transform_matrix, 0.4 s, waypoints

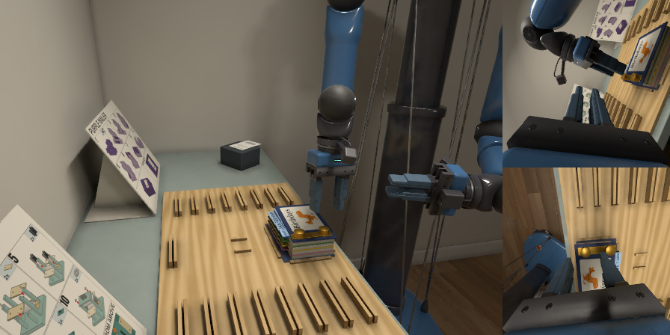R 452 -111 140, 11 3 -99, 74 -68 6, 50. L 439 18 210, 41 -91 4, -10 -8 -99, 16. Base. Camera 1136 71 489, -82 -45 -36, -49 87 1
right matrix: 0.669 0.735 0.109 0.452 0.737 -0.675 0.032 -0.111 0.097 0.059 -0.994 0.140; gripper: 0.050
left matrix: -0.906 -0.099 0.412 0.439 -0.405 -0.084 -0.910 0.018 0.124 -0.992 0.036 0.210; gripper: 0.016
base: 0.000 0.000 0.000

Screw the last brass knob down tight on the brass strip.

right matrix: 0.648 0.722 0.243 0.450 0.731 -0.679 0.069 -0.112 0.215 0.133 -0.967 0.181
left matrix: -0.906 -0.099 0.413 0.439 -0.406 -0.084 -0.910 0.018 0.124 -0.992 0.036 0.210
